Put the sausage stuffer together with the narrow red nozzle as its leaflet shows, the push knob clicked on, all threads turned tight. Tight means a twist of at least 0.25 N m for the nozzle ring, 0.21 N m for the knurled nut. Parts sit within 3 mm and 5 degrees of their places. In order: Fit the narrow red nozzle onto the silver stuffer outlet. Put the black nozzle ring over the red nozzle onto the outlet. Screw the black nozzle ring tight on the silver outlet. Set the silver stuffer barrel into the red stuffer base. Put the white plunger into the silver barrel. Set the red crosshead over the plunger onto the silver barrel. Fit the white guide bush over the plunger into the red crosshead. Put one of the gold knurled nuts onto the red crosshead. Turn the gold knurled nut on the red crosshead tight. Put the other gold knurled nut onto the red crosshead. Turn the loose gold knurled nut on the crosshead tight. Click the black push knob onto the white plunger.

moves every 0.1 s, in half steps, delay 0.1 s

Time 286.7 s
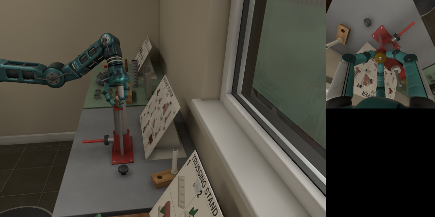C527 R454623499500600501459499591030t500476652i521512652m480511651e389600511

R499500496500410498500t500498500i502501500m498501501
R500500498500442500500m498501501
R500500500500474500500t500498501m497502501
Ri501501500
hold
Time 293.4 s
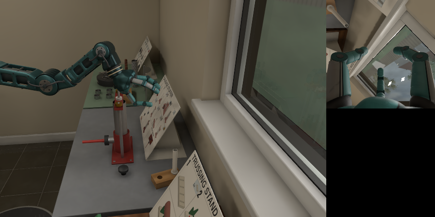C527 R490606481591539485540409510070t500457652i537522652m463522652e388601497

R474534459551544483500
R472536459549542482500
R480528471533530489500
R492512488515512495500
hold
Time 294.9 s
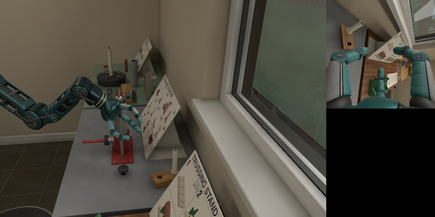C527 R472634460574545451475450417070t500457652i537522652m463522652e372635488

R460570495550540480500
R460570503549540482500
R461570510551540483500
R462566516553538483500
R462564522555536484500
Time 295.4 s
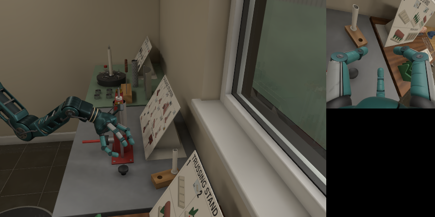C527 R462650459565556449443491418070t500457652i537522652m463522652e358650491

R465560527556532486500
R466554531558530487500
R469546536560528487500
R471538538560526489500
R473530537556520490500
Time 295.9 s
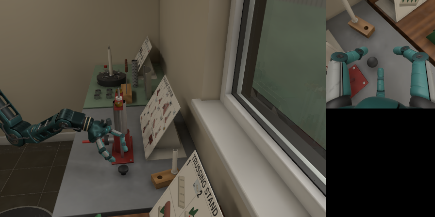C527 R452667467560572465423539450070t500457652i537522652m463522652e346659495

R478522532547516490500
R485514523535512491500
R490508516524506495500
R496504509511502498500
R500502502
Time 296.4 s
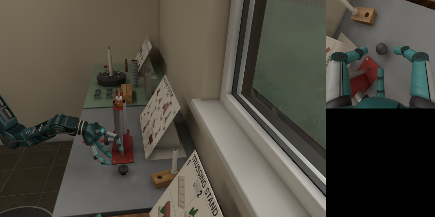C527 R447673475562577486422559479070t500457652i537522652m463522652e339663496

hold
hold
hold
R502500498501500504500t500504500i496498500m504498500
R506502499502498511500
R513506497502494519500t500504500m504498500
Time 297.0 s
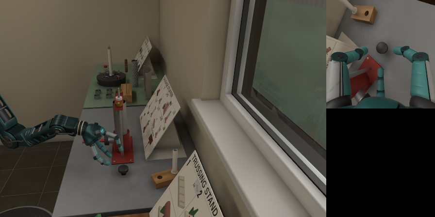C527 R447673475561578487421558480068t500458652i537521652m463521652e339663496

R517508496502492527500t500501500i500500501m501500500
R524508493504490536500t500507499i491495498m509495498
R526510494505488540500t500502500i499499500m502499500
R528512492505488542500t500506499i492495498m508496498
R526512494503488540500t500498501i502501501m498501501
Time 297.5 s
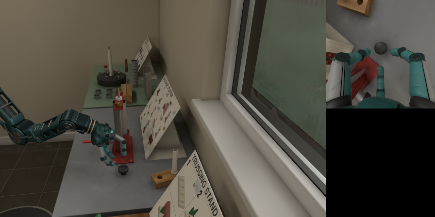C527 R451676474540591493411537475053t500465652i530517651m470517651e354654491

R526510494504488538500
R522510495504488536500
R519510496504490530500t500499500
R515516497503494523500
R509524498500496516500
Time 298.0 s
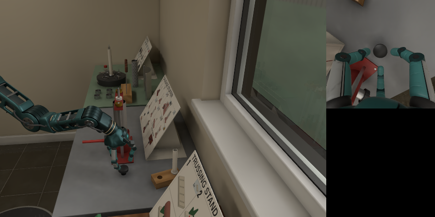C527 R456679473511599499406510467056t500463653i531518652m469518652e372633486

R506530499500496510500
R502532500501498504500
R502530500
R500522500500500500500
R500512500
